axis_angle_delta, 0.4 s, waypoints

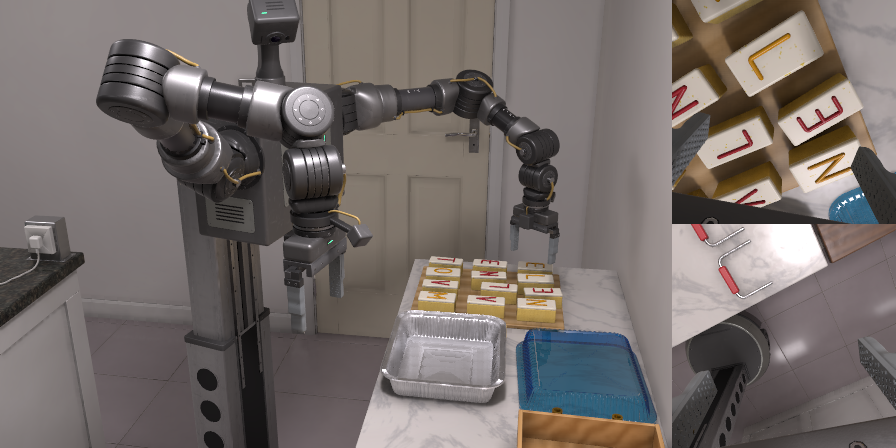R 412 -480 419, 0 0 -100, 0 -100 0, 110. L 523 477 150, 0 -1 -100, 90 -44 0, 110. Base. Camera 910 -1368 932, -43 83 -35, 89 45 -3

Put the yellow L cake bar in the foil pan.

right position: 0.0 0.0 0.0
left position: 0.4 6.4 -4.7; rotation: 0.02 0.00 1.00 29.2
base: 0.0 0.0 0.0
